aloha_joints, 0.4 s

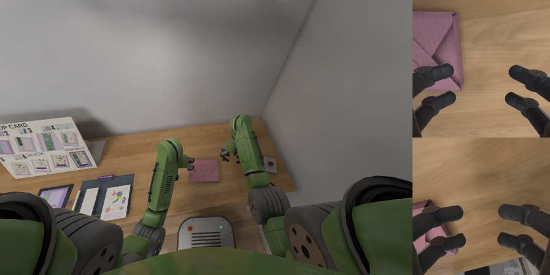R joints -4 -27 86 40 128 140 -124, 431 -163 58, -17 2 -99, -26 -97 3, 36, tips 18 -26 131, 18 26 131, -18 26 131, -18 -26 131. L joints -16 -17 26 115 118 148 43, 403 113 66, 18 -2 -98, 4 100 -1, 60, tips 19 38 138, 18 -38 138, -18 -39 138, -18 38 139. Torso joints 763. Base. Head -2 55. Camera 105 -4 749, 57 -2 -82, -4 -100 0
[-0.282, -0.295, 0.445, 2.001, 2.052, 2.588, 0.743, 0.48, 0.019, 0.038, 0.138, 0.018, -0.038, 0.138, -0.018, -0.039, 0.138, -0.018, 0.038, 0.139, -0.078, -0.470, 1.505, 0.694, 2.237, 2.437, -2.162, 0.28, 0.018, -0.026, 0.131, 0.018, 0.026, 0.131, -0.018, 0.026, 0.131, -0.018, -0.026, 0.131, 0.763, 0.000, 0.000, 0.000, -0.043, 0.959]

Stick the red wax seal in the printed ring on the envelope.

[-0.090, -0.280, 0.800, 1.546, 1.824, 2.887, 0.302, 0.48, 0.019, 0.038, 0.138, 0.018, -0.039, 0.139, -0.018, -0.039, 0.138, -0.018, 0.038, 0.139, 0.192, -0.599, 1.473, 0.913, 2.228, 2.392, -2.269, 0.28, 0.018, -0.026, 0.131, 0.018, 0.026, 0.131, -0.018, 0.026, 0.131, -0.018, -0.026, 0.130, 0.762, 0.000, 0.000, 0.000, -0.043, 0.957]
